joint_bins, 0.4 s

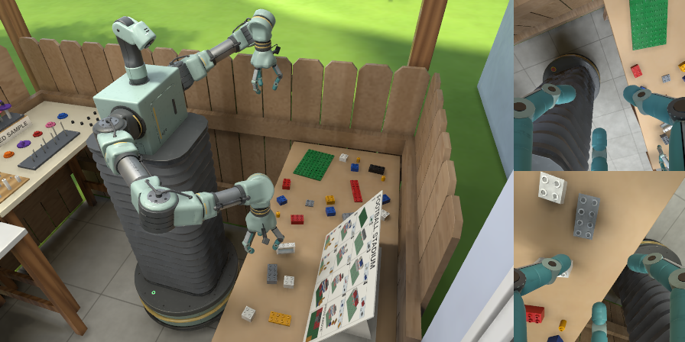R joints 87 43 -99 94 -121 94 27, 525 -249 108, 0 0 -100, -100 6 0, 69, tips 0 -43 146, 37 21 147, -37 21 147. L joints 111 54 -76 116 -123 146 20, 385 271 388, 0 1 -100, 98 17 0, 59, tips 0 38 147, 32 -19 147, -32 -19 147. Torso joints 393. Base. Camera 775 -937 1014, -27 72 -64, 95 31 -5

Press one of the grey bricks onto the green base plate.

118 124 121 91 138 108 55 124 128 128 128 128 128 128 128 128 128 128 128 128 128 128 128 128 107 128 128 128 128 128 128 128 128 128 128 128 128 128
